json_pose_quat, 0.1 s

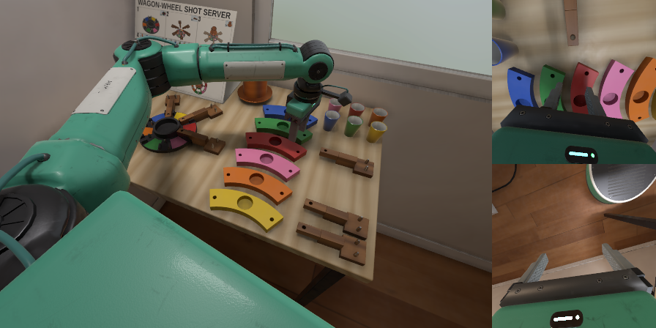R 337 -470 967, 0 0 -100, 0 100 0, 110. L 617 169 867, 0 0 -100, -99 11 0, 46. Base. Head 32 50. Camera 119 39 1317, 54 33 -77, 52 -85 0
{"right": {"position": [0.337, -0.470, 0.967], "rotation": [0.002, 0.000, -1.000, -0.001], "gripper": 0.110}, "left": {"position": [0.617, 0.169, 0.867], "rotation": [0.000, 0.667, -0.745, -0.003], "gripper": 0.046}, "base": [0.000, 0.000, 0.000], "head": [0.550, 0.879]}

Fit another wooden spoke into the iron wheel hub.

{"right": {"position": [0.337, -0.470, 0.968], "rotation": [0.001, 0.000, -1.000, 0.000]}, "left": {"position": [0.625, 0.110, 0.864], "rotation": [0.000, 0.702, -0.712, 0.000]}}
